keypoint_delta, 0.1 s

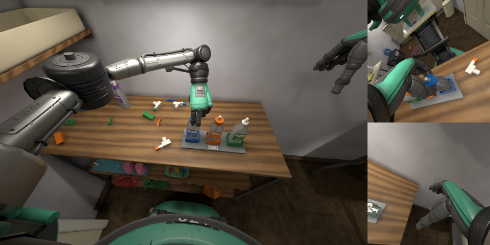R 396 190 310, 0 100 0, 28 0 96, 96, tips 15 -12 123, 21 106 124, 4 106 125, -13 107 122, -28 104 102. L 38 376 323, 0 100 0, -5 0 100, 34, tips 17 -22 124, 24 -71 125, 6 -71 126, -10 -43 56, -22 -42 51. Base. Camera 546, -1 78 62, 100 1 0

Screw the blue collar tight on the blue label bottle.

R500500500t500500500 L500500500499500505500500494t500503500i500497500m500497500r500502502l500501502 B500500500
